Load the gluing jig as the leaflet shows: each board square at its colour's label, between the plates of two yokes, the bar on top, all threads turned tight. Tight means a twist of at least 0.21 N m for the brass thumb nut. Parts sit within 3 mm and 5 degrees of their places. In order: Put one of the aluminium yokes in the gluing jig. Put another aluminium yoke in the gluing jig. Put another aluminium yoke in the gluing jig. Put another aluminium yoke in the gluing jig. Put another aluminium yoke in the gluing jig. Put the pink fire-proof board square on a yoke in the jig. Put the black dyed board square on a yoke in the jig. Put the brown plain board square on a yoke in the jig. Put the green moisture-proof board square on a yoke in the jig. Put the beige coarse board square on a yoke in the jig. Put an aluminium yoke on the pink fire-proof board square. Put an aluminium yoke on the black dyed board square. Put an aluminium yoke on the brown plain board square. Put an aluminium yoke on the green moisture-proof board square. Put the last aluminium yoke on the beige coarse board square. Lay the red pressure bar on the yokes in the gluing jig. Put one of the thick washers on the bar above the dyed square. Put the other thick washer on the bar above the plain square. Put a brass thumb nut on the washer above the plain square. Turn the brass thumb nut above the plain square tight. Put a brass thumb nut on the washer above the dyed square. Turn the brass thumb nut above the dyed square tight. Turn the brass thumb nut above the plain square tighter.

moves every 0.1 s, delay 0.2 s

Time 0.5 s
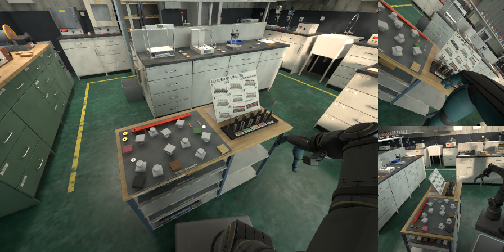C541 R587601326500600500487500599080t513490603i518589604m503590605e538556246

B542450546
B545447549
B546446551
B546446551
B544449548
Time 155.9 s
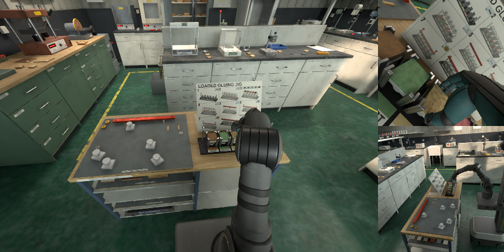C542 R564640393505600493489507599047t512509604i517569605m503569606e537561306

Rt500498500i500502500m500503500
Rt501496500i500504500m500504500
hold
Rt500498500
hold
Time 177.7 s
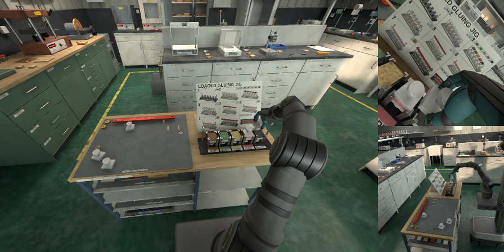C542 R596625389500600500491500600045t512510604i518567605m504568605e559566298

R503517501
hold
hold
hold
hold
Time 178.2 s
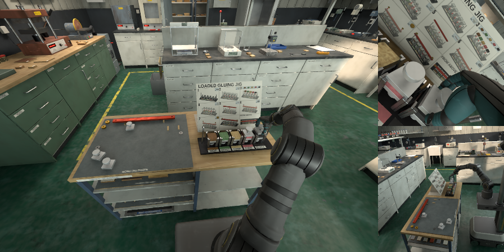C542 R598633390500600500491499600045t512510604i518567605m504568605e562569300

Rt502518498
hold
R499499500
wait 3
R499501501499501500500
R499503501
R499505501498501500500
R500506501
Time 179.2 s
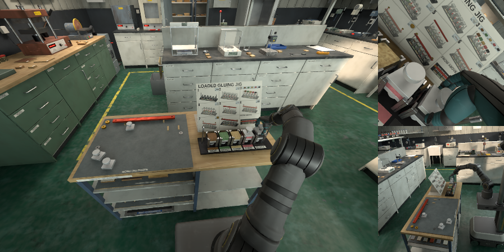C542 R598633390500600500492500600045t512510605i518567605m504567605e562569300

R500506501
R500506500t503518498
hold
R499503500
hold
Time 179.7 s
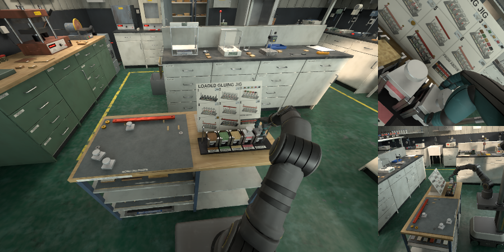C542 R598636390500600499492501600045t513509605i518567605m504567605e562570301

hold
Rt501509499i500495499m500497499
Rt500501500i500500501m500500501
Rt500499500i500501500m500501500
Rt500499500i500502500m500502500
R500500500t500498500i500502500m500502500
Rt501498500i500503500m500503500
Rt501496500i500505500m500504500
Rt500498500
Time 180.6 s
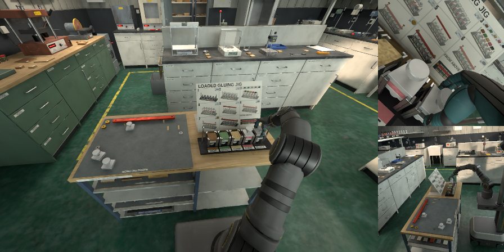C542 R598637397500600499491501600051t512506605i518570606m504570606e563571307

Rt500499500
hold
R500494500t500501500
R500484500
R495470499
R486459497
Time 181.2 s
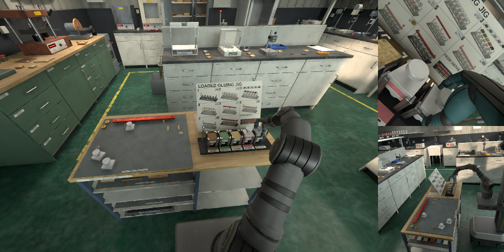C542 R598634390500600499493501600056t513505605i518574605m504573606e562569301

R471458494500501500500
R454465492500502500500
R441476491500503500500
R433483492500503500500
R431488493500503500500
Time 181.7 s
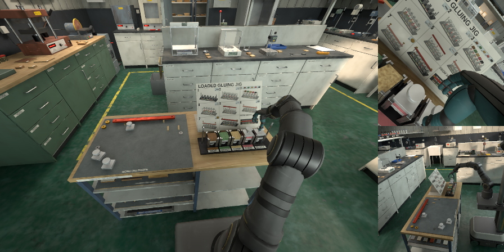C542 R585621395500600499493501600056t513505605i518574605m504573605e554562301

R430490495500503500500
R430491495500504500500
R429493495500504500500
R429494494500504500500
R430495493500504500500
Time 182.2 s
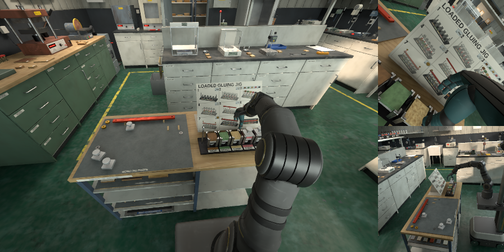C542 R557617392500600500498500600056t513505605i518574605m504573605e542554292

R430495491500505500500
R431496489500505501500
R431497486500505501500
R432497484500505501500
R432498480500505500500
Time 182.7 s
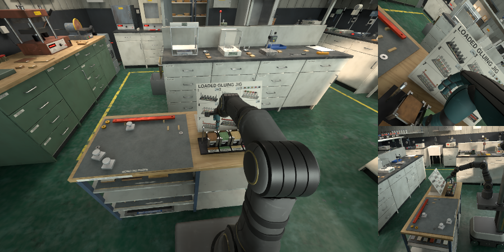C542 R528615388500600500505500600056t513505605i518574605m504573606e534552285

R433498477499505500500
R434499474500505500500
R436499472500505501500
R437501470500505501500
R438502467500504500500
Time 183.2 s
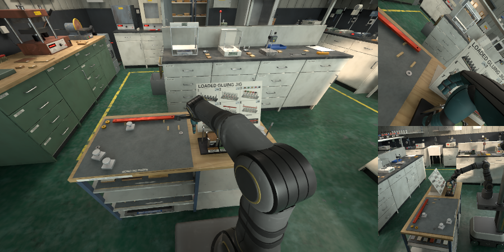C542 R500615379500600500512500599056t513505605i518574605m504573606e530551282

R439502465499504500500
R440503463500504500500
R441503463500504500500
R441504462500504500500
R441506462500504500500
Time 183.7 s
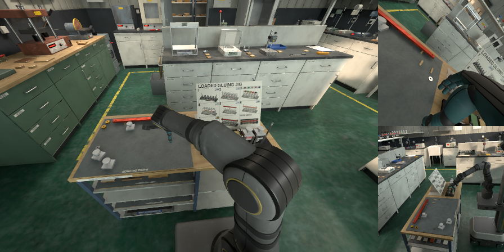C542 R475616364500600500518500598056t513505605i518574605m504573605e525551281

R441508463500504501500
R442510465
R443513467499503501500
R450516473499502500500
R462519480
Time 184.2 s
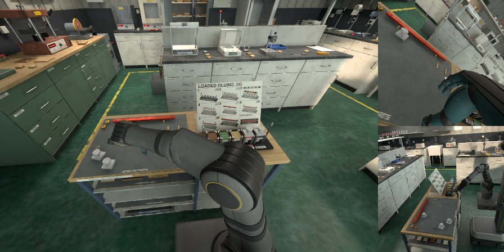C542 R451619349500600500523500597056t513505605i518574605m504573606e515555285

R477516489
R489510495
hold
hold
hold
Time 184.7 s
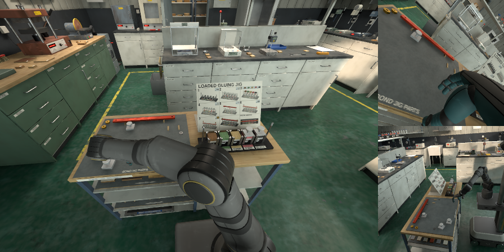C542 R440625344500600500524500597056t513505605i518574605m504573606e507559288

hold
hold
hold
R502499501
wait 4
B502503500
B506511500
R501500501 B513522500
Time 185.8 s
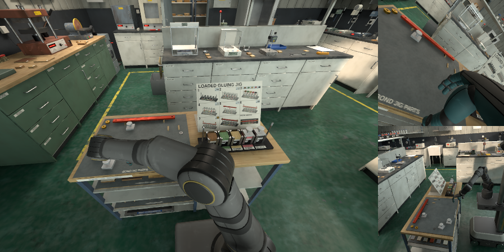C542 R440625344500600500524500597056t513505605i518574605m504573605e507559288

B521535501
B527545501
B532553501
B534557500
B535558500
